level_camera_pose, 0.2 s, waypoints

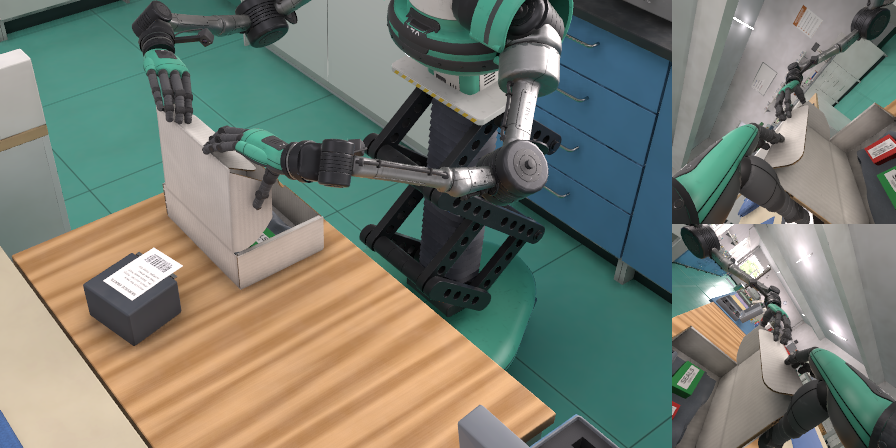R -293 913 1419, 0 79 -61, 43 -55 -71, 96, tips 15 -13 123, 21 106 124, 4 110 124, -13 106 122, -27 102 104. L -165 915 1254, -58 79 18, 57 55 -61, 96, tips 15 12 123, 22 -103 125, 3 -111 124, -13 -107 122, -28 -104 102. Base. Camera 1144, 0 63 77, 100 0 0
R427728605500579439543445429096t500500500i500500500m500500500r500500500l500500500 L459729563442579518557555439096t500500500i500500500m500500500r500500500l500500500 B500500500

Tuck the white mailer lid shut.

R429730602502580440537444426090t503501501m501491502l500502499 L457731566444580519561556444090t504500500i501495498m501512503r500501500l500499499
